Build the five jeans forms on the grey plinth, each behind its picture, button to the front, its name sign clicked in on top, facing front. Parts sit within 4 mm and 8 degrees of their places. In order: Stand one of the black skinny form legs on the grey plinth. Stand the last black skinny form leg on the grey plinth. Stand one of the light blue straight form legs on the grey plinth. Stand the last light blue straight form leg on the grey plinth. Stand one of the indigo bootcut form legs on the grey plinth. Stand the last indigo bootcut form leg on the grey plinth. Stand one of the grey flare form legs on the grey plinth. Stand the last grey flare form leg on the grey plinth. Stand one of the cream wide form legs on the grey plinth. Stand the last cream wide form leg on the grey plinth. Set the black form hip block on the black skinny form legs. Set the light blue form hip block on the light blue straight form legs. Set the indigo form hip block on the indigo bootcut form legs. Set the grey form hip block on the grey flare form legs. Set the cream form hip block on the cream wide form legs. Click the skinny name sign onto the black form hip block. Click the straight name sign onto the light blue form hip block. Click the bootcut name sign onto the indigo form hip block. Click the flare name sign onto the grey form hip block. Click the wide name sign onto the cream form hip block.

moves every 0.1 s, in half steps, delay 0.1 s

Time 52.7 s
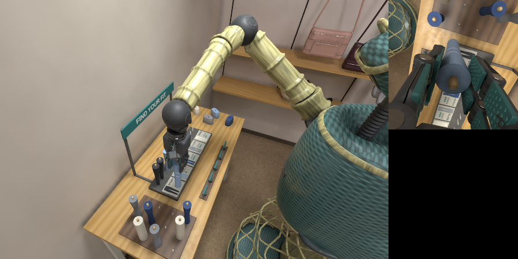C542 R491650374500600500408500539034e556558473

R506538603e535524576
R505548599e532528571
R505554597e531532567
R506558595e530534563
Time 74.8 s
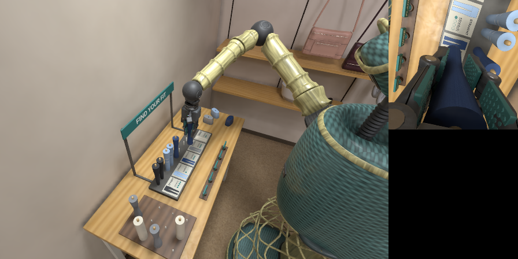C542 R503670438499600499408500539025e588573514

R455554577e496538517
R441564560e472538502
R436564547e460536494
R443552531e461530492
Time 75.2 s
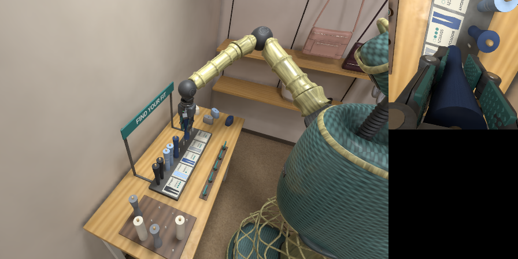C542 R494682457501600499408501539025e587583518

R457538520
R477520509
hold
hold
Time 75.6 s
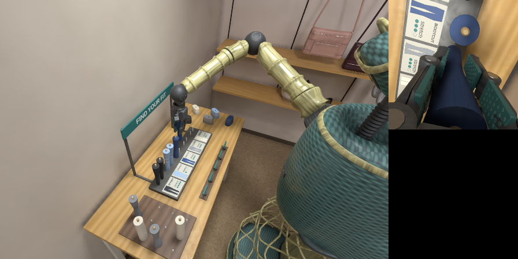C542 R486689461500600500408500539025e583586517

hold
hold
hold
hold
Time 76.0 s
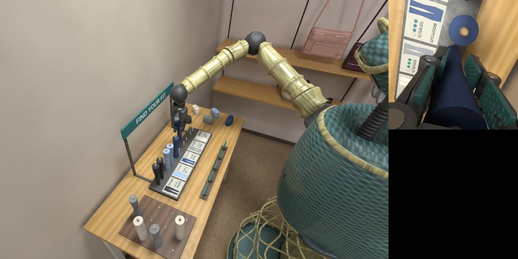C542 R486689461500600500408500539025e583586517

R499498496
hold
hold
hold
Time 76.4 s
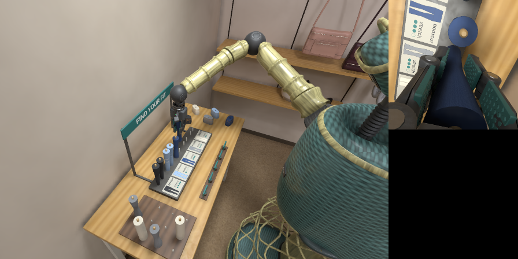C542 R486689460500600500408500539025e582586517

R502512500496500501500
R502528500493500504500
R500542500
R498548498e488526503
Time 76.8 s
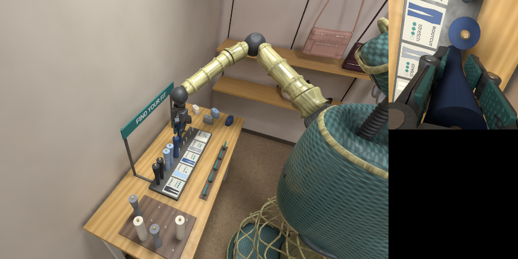C542 R486693461498600497408500539025e583588518

R499548494e484526499
R498542492e485520497
R499530496
R502520498
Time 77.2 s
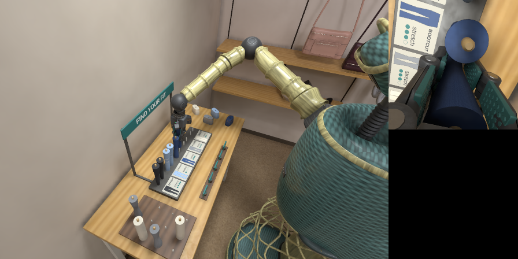C542 R486703460499600497408500539025e579593518

hold
hold
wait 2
R500500500
R500504500
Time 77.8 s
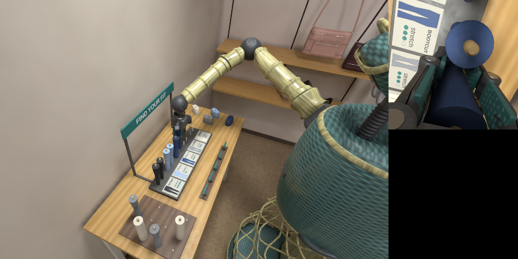C542 R486704460498600496408500539025e579594518

R500510498
R500512498
R500510500
R500510500
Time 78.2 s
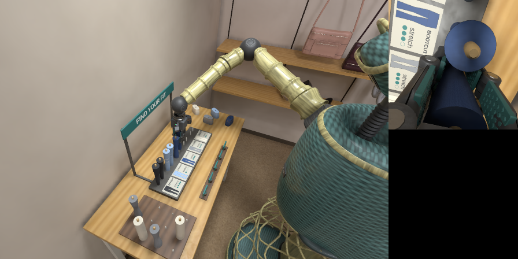C542 R486706460498600496408500539025e579594518

R500510498
R500512498
R500510498
R500510500
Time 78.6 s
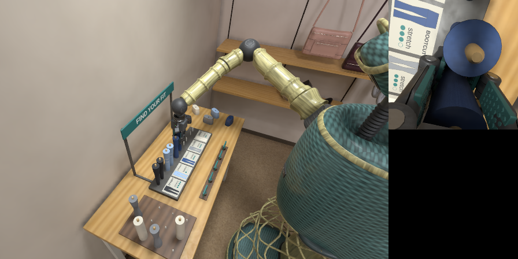C542 R486709460498600496408500539025e578595518

R500510500
R500510498
R500510498500500500510e498510502
R500506500500500500504
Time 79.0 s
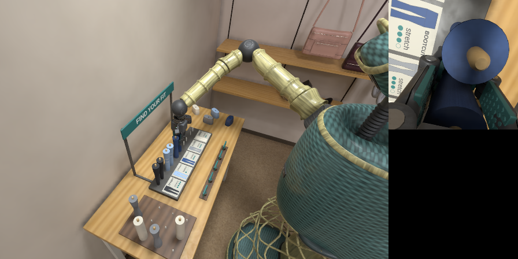C542 R486711460498600496408500539025e577597518

R500502500500500500506
hold
hold
hold
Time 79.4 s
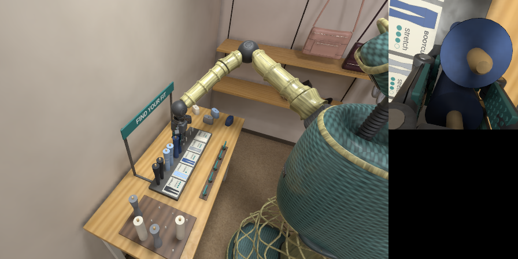C542 R486712460498600496408500539034e577597518

hold
hold
hold
R500498498500500500522
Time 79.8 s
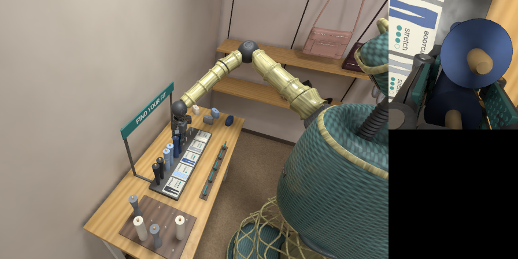C542 R486712460498600496408500539034e577597518

hold
hold
hold
R502494500
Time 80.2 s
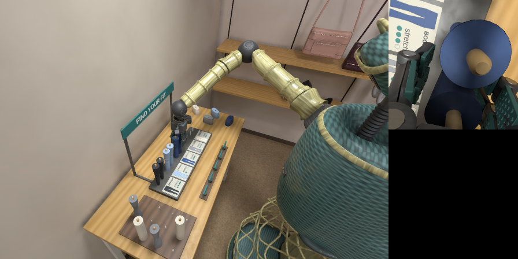C542 R486712460498600496408500539056e577597518

R502472500
R500444498
R500416498e523466503
R499400496e528462504
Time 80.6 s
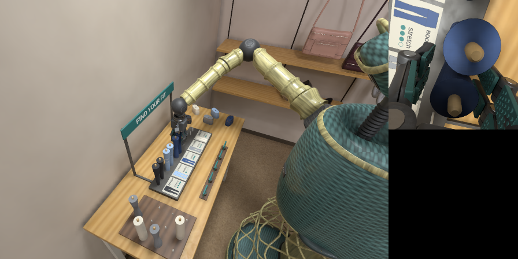C542 R486704460498600496408500539056e580592518

R495398489e517458494
R490408473502500498500e500456482
R478428445503500497500e472460463
R466446419e450464449
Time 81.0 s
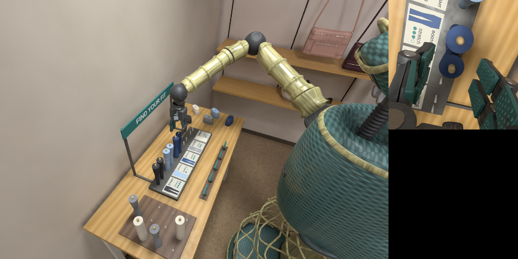C542 R484683456499600497408500539056e580583515

R461462404504500499500e438472440
R460470402504500499500e435476434
R460476402e434482432
R460482402502500500500e436486432
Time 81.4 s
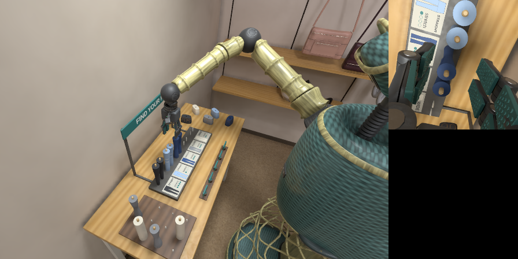C542 R476675436500600500408500539056e566577501

R460496400e433494429
R458508399e435502428
R458518401e438510430
R460524402e437516428
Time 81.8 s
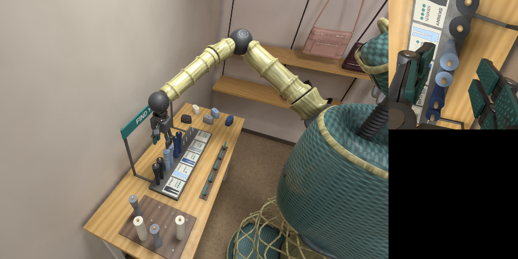C542 R466675415500600501408500539056e552578485

R461526404e441518427
R460528402e445520424
R460526402e446522422
R460524402e450524419
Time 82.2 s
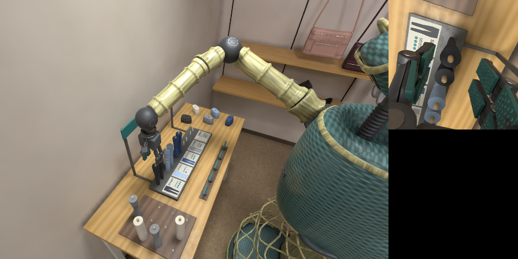C542 R458680397500600501408500539056e542581473

R460522402e454526418
R460524402e455532416
R459522405
R462522410
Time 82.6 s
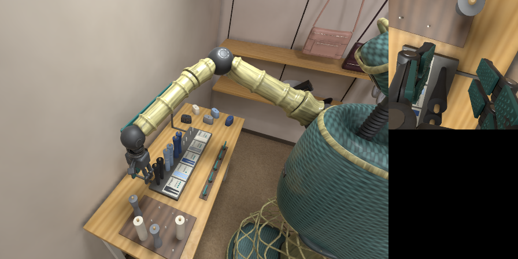C542 R449685375501600501408500539056e530587454

R470516429
R481512451e483524459
R491504477e492514483
hold
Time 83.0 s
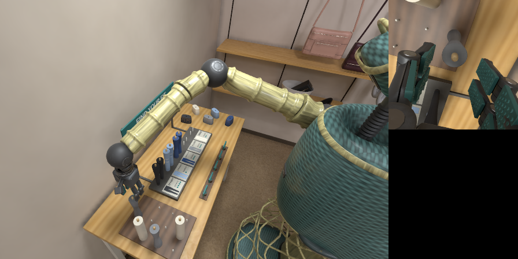C542 R443689359501600501408500539056e524593438

hold
R500500500
R500504500
R500518500
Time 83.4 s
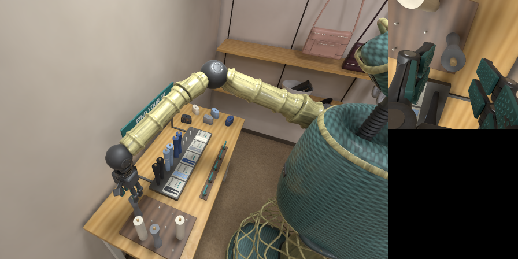C542 R442689359500600500408500539056e524593438

R500534500
R500546500
R500550500
R500542500e492530502
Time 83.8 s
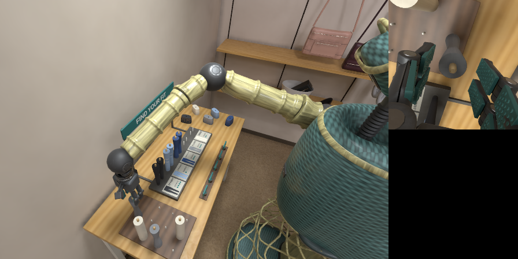C542 R442697359500600500408500539056e522597437

R500530498e494524501
R500516500e498510500
hold
hold
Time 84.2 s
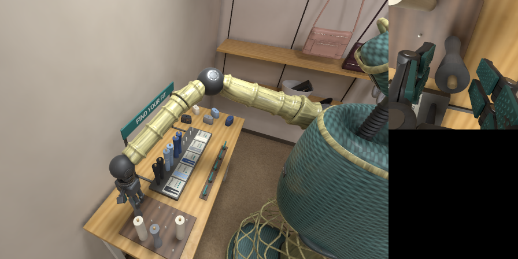C542 R442702359500600500408500539056e522600437

R502498500500500500460
R500500500500500500460
R500500500500500500462
hold
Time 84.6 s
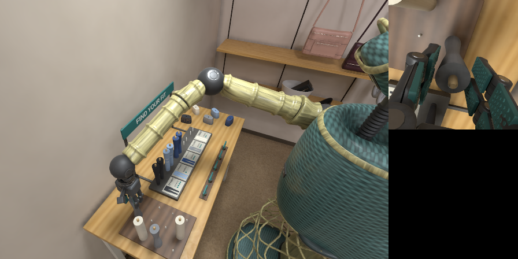C542 R442702359500600500408500539034e522600437

hold
hold
hold
hold
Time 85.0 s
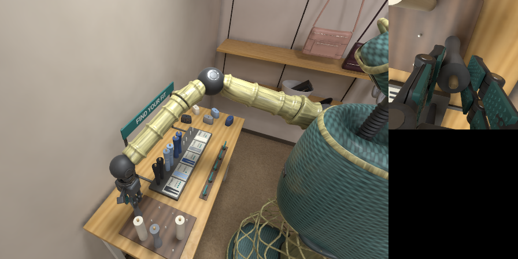C542 R442702359500600500408500539033e522600438

hold
hold
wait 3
R502476500
R502448502
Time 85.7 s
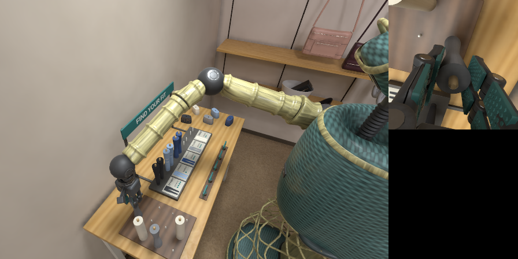C542 R442702359500600500408500539034e522599438

R507422505
R515418513e520454524
R534432534
R552454552
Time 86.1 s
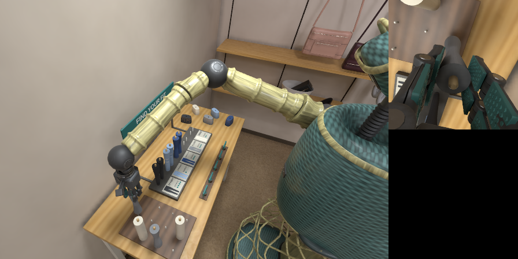C542 R445686361499600500408499539034e526589443

R568474567e540456581
R577486571e544464589
R577492573e545470586
R576494576
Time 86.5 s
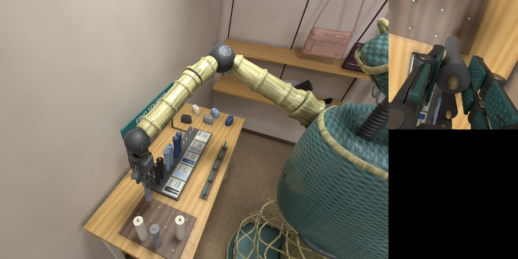C542 R460681375499600500408499539034e536580461

R576496576
R576496578500500498500e555480582
R572494578e557486582
R569496583e563486581
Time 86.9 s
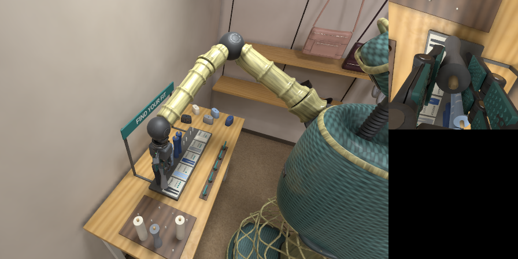C542 R474680389499600500408499539034e545575474

R566496586e566486578
R560494589e568492577
R551492593e569496575
R544496599e571502575
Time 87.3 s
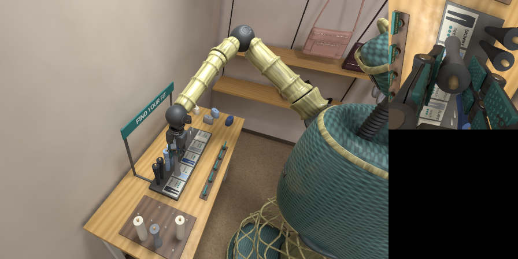C542 R490678409499600500408499539034e564572495

R537496603e573506572
R531496604e572510566
R524496603e573514562
R521494604e572516558
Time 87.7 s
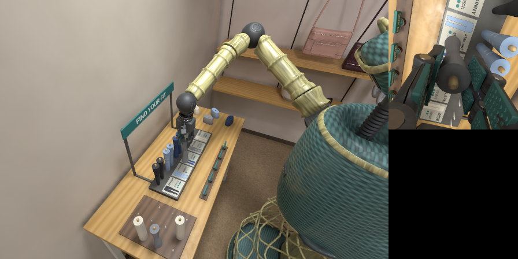C542 R498678431500600499408500539034e580574510

R519496604e572520556
R515500605e566522549
R504510605e556526541
R491518600e540528532
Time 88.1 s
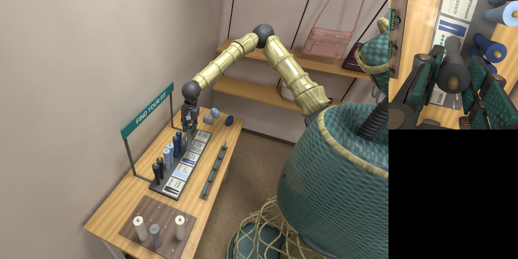C542 R502677451500600499408500539034e592578519

R472534590e515532521
R459544574e492532510
R458544552
R466534530
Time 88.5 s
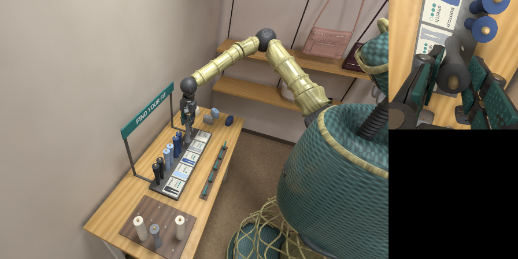C542 R496685473500600499408501539034e596586524

R482518512
R494504501
hold
hold
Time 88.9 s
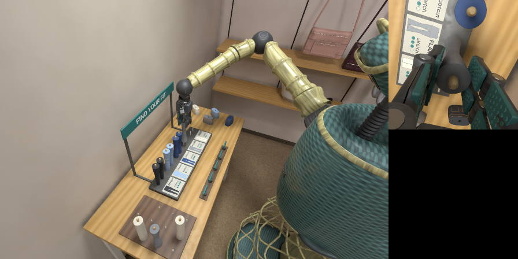C542 R493689475500600500408500539034e594587524

hold
hold
R499498496
hold
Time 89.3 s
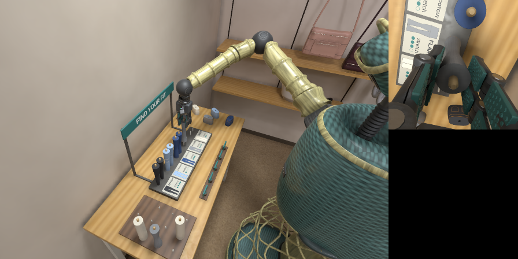C542 R493689475500600500408500539034e594587523

R499498496
hold
hold
hold
